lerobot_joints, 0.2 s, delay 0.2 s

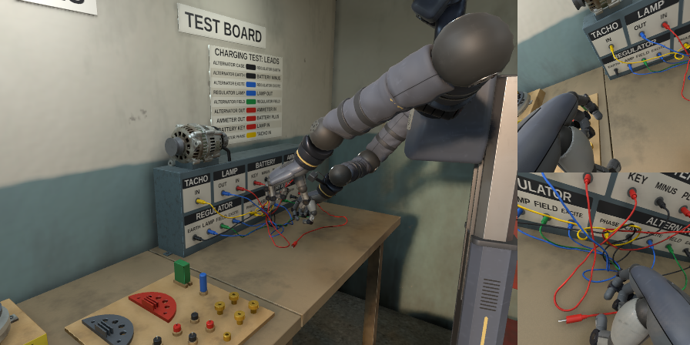R joints 36 15 -81 102 -2 -94 119, 448 23 73, 16 27 -95, 84 -55 -1, 12, tips 17 28 106, 17 66 108, 7 43 74, -10 41 66, -22 39 60. L joints 19 101 -45 134 49 -33 66, 398 332 238, 0 -21 -98, -100 -1 0, 42, tips 15 -8 118, 15 -85 118, 6 -44 75, -10 -40 66, -21 -39 59. Torso joints 812. Base. Camera 145 1113 496, 38 -90 -21, -92 -39 0
{"right_j1.pos": 36.1, "right_j2.pos": 14.7, "right_j3.pos": -81.1, "right_j4.pos": 102.3, "right_j5.pos": -2.2, "right_j6.pos": -93.9, "right_j7.pos": 118.6, "right_grip.pos": 12, "right_thumb_x.pos": 17.3, "right_thumb_y.pos": 27.9, "right_thumb_z.pos": 106.3, "right_index_x.pos": 17.3, "right_index_y.pos": 66.3, "right_index_z.pos": 107.5, "right_middle_x.pos": 6.6, "right_middle_y.pos": 43.3, "right_middle_z.pos": 74.4, "right_ring_x.pos": -9.8, "right_ring_y.pos": 40.6, "right_ring_z.pos": 65.5, "right_little_x.pos": -21.6, "right_little_y.pos": 39.2, "right_little_z.pos": 59.8, "left_j1.pos": 19.2, "left_j2.pos": 100.6, "left_j3.pos": -45.0, "left_j4.pos": 133.8, "left_j5.pos": 49.1, "left_j6.pos": -32.5, "left_j7.pos": 65.8, "left_grip.pos": 43, "left_thumb_x.pos": 14.6, "left_thumb_y.pos": -8.0, "left_thumb_z.pos": 117.8, "left_index_x.pos": 15.3, "left_index_y.pos": -85.4, "left_index_z.pos": 118.2, "left_middle_x.pos": 6.5, "left_middle_y.pos": -43.8, "left_middle_z.pos": 74.6, "left_ring_x.pos": -10.0, "left_ring_y.pos": -40.3, "left_ring_z.pos": 65.8, "left_little_x.pos": -21.2, "left_little_y.pos": -39.2, "left_little_z.pos": 59.4, "t1.pos": 812.2, "forward.pos": 0.0, "left.pos": 0.0, "turn_left.pos": 0.0}

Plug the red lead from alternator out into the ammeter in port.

{"right_j1.pos": 35.2, "right_j2.pos": 12.6, "right_j3.pos": -83.4, "right_j4.pos": 95.3, "right_j5.pos": -4.2, "right_j6.pos": -86.6, "right_j7.pos": 117.5, "right_grip.pos": 13, "right_thumb_x.pos": 17.3, "right_thumb_y.pos": 27.8, "right_thumb_z.pos": 106.3, "right_index_x.pos": 17.2, "right_index_y.pos": 66.2, "right_index_z.pos": 107.5, "right_middle_x.pos": 6.6, "right_middle_y.pos": 43.4, "right_middle_z.pos": 73.8, "right_ring_x.pos": -9.8, "right_ring_y.pos": 40.6, "right_ring_z.pos": 64.9, "right_little_x.pos": -21.4, "right_little_y.pos": 39.3, "right_little_z.pos": 59.8, "left_j1.pos": 19.2, "left_j2.pos": 100.6, "left_j3.pos": -45.0, "left_j4.pos": 133.8, "left_j5.pos": 49.2, "left_j6.pos": -32.4, "left_j7.pos": 65.7, "left_grip.pos": 43, "left_thumb_x.pos": 14.7, "left_thumb_y.pos": -8.0, "left_thumb_z.pos": 117.8, "left_index_x.pos": 15.1, "left_index_y.pos": -85.6, "left_index_z.pos": 117.8, "left_middle_x.pos": 6.5, "left_middle_y.pos": -43.9, "left_middle_z.pos": 74.2, "left_ring_x.pos": -10.1, "left_ring_y.pos": -40.6, "left_ring_z.pos": 65.8, "left_little_x.pos": -20.9, "left_little_y.pos": -39.1, "left_little_z.pos": 59.4, "t1.pos": 812.0, "forward.pos": 0.0, "left.pos": 0.0, "turn_left.pos": 0.0}
